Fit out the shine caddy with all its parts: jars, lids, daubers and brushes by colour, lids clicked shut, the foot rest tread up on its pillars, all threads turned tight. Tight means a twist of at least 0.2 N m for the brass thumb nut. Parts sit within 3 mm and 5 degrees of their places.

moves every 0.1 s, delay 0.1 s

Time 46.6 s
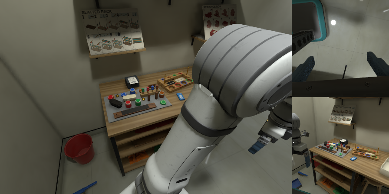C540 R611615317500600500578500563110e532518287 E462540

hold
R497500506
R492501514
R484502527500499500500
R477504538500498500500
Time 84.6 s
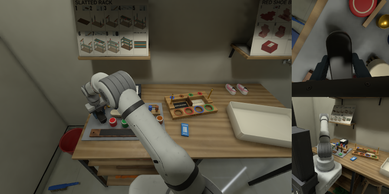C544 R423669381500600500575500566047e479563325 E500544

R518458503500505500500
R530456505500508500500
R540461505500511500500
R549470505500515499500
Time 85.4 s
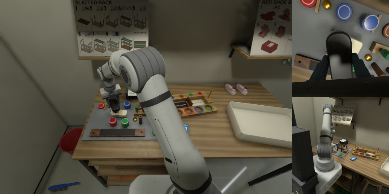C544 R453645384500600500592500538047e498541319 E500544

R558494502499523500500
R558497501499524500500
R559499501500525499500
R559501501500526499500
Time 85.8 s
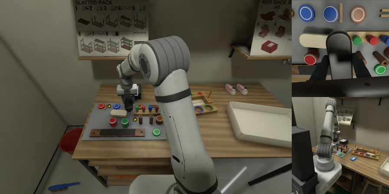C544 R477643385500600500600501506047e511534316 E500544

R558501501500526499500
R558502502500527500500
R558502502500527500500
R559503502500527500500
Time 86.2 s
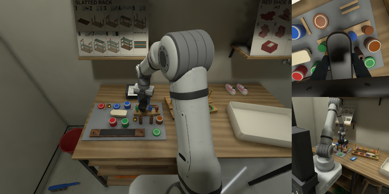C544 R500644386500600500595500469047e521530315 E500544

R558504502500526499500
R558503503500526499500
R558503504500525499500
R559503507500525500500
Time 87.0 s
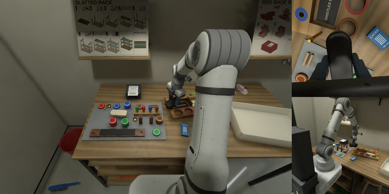C544 R547647391500600500552500415047e541530318 E500544

R549508528500519500500
R537513535500517500500
R524518539500514499500
R510523534501510499500
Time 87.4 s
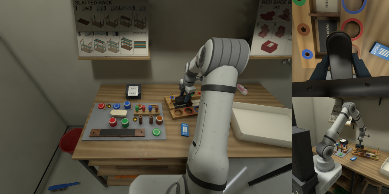C544 R565651403500600499528499404047e550538327 E500544

R502525524501506499500
R498521512501503500500
R498515505
R499508501
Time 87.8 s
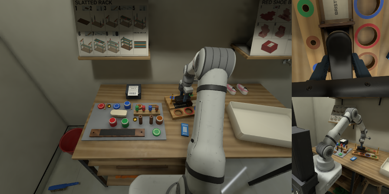C544 R566660412500600499520499402047e552547337 E500544

hold
hold
hold
R500504500
R499510500
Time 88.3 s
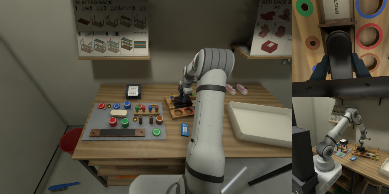C544 R566662412500600500520500402047e553548338 E500544

R499514500
R500515500
R500513500
R500512499
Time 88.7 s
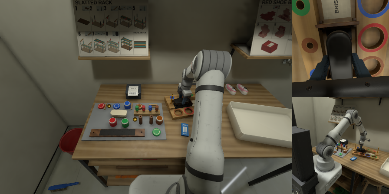C544 R566667412500600500521500402047e553551340 E500544

R500508500
R500505500
R500502500
hold
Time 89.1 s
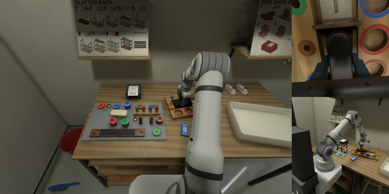C544 R566671412500600500521500402047e553553341 E500544

R500500500
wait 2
R500500500500500499510
R500500500500500499508
R500500500500500500500
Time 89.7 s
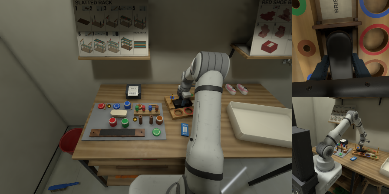C544 R566671412501600500520500402047e553553341 E500544

hold
hold
hold
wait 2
R500492499
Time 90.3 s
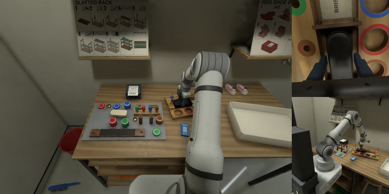C544 R566671412501600500520500402055e553553341 E500544

R499482498
R495472489500499500500
R489468479500497500483
R480472467500496500500
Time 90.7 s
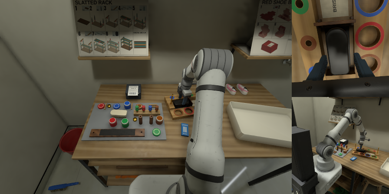C544 R565663409501600500521500402055e552549338 E500544

R472480461500494500500
R463488461500493500500
R456491467499492500500
R450493476499492500500
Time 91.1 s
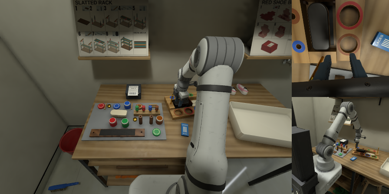C544 R552655395501600501530500405038e546536326 E500544

R447494485499491500500
R444494493500491501500
R444493499500491501500
R444494503500491501500
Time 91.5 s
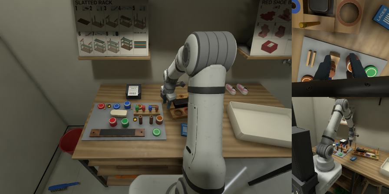C544 R531653389501600500541500409038e536532320 E500544

R444494506499491501500
R444494507499491501500
R444494507500492500500
R446494504500492500500
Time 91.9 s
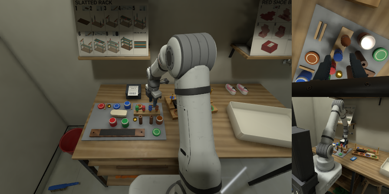C544 R509650391501600499552499415038e526533321 E500544

R449496502500493501500
R457501499500495501500
R467506497500497501500
R480510497500498500500
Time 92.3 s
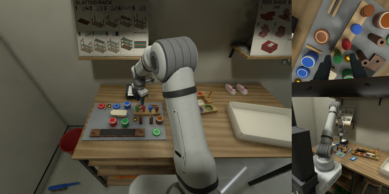C544 R489650392501600500559499420038e517536322 E500544

R490510498
R497507499
hold
hold
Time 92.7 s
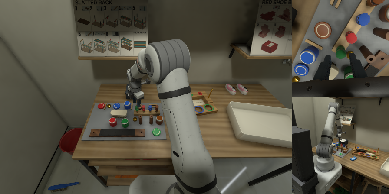C544 R485653391501600500560499420038e514538323 E500544

R500500500
hold
R500504499
R500513499
R500520498
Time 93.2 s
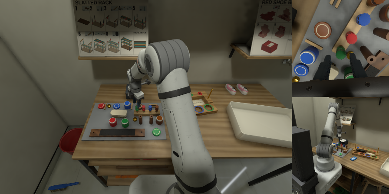C544 R485654391501600500560499420038e514538323 E500544

R500522499
R500519499
R500514500
R500508500
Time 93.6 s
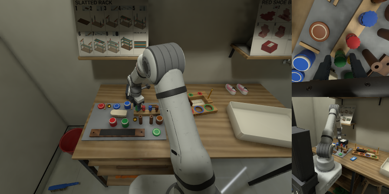C544 R485663390501600500560499420038e512541327 E500544

R500504500
hold
hold
R500499500500500500474
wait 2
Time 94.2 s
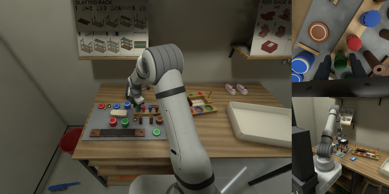C544 R485664391501600500560499420038e512542328 E500544

hold
hold
hold
hold
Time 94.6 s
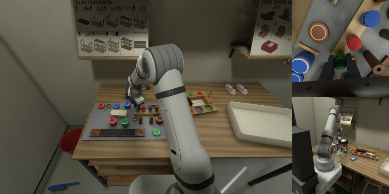C544 R485664391501600500560499420022e512542328 E500544

hold
R500494500
R500486500
R500476500
R501468499
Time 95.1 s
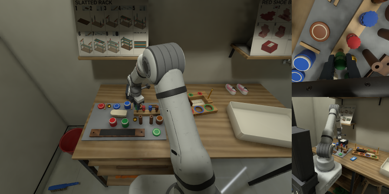C544 R485661391501600500560499420022e512541327 E500544

R504457501500499500500
R510449504500498500500
R523452509500496500500
R536463514500494500500
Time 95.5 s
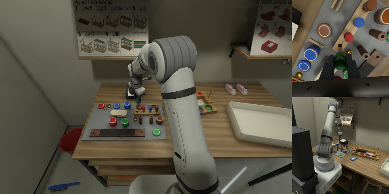C544 R488643392500600500562500421022e516535320 E500544

R547480519500491500500
R552494521500489500500
R554504522500487500500
R555506522500486499500
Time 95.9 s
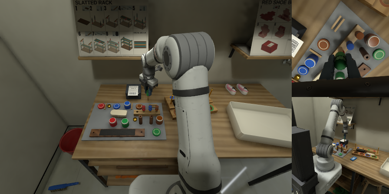C544 R507636399500600500572500430022e524532319 E500544

R555506522500486499500
R555506522500485499500
R555506522500484500500
R555506522500484500500
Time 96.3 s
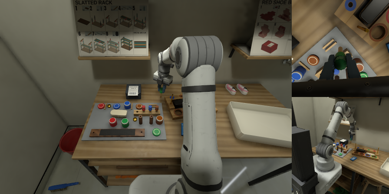C544 R529639408500600499585500447022e533536326 E500544

R554506522501484500500
R554507521501484499500
R554507521501485499500
R555506522500486499500
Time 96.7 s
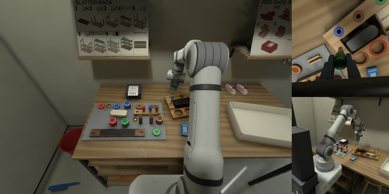C544 R551641417500600500594500467022e543542333 E500544

R555506522500486500500
R554506522500486500500
R553507521501488500500
R549508520501490499500
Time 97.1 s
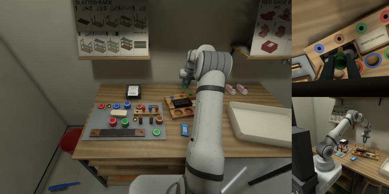C544 R572644427500600500599500486022e554552340 E500544

R541512516500492499500
R530515512500494500500
R517516507
R508513503
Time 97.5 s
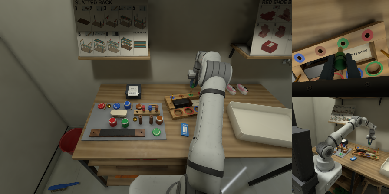C544 R588649433499600500600501496022e563564346 E500544

R502508500
hold
hold
R499499500
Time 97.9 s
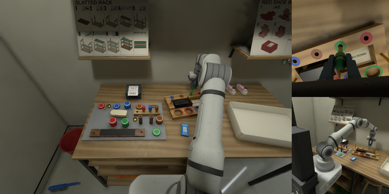C544 R589652433500600500600500496022e564566347 E500544

hold
hold
R500506500
R500512500500500499500
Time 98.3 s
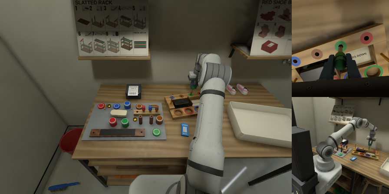C544 R589652433500600500600500496022e564566347 E500544

R500517500
R500517501
R500517500
R500515500
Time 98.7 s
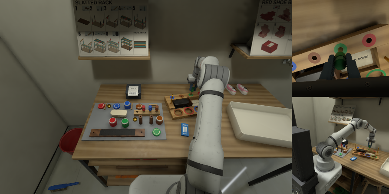C544 R589659433500600500600500496022e564569349 E500544

R500512499
R500507500
R500503500
R500501500
